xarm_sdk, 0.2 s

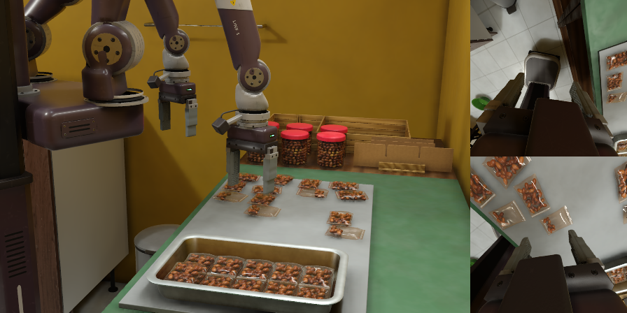R 241 -400 877, -3 -1 -100, 17 -99 0, 78. L 349 -31 919, 0 0 -100, 0 -100 0, 94. Base. Camera -606 -1205 1248, 68 68 -26, 71 -70 1
right.set_servo_cartesian([240.5, -400.3, 877.5, 179.9, 1.5, 9.7])
right.set_gripper_position(703)
left.set_servo_cartesian([349.2, -31.5, 919.0, -179.8, 0.1, 0.0])
left.set_gripper_position(850)
base.move(0.0, 0.0, 0.0)

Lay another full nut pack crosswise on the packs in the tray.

right.set_servo_cartesian([300.1, -369.1, 870.3, 180.2, 0.5, 23.0])
left.set_servo_cartesian([349.1, -31.5, 918.9, -179.9, 0.1, 0.0])
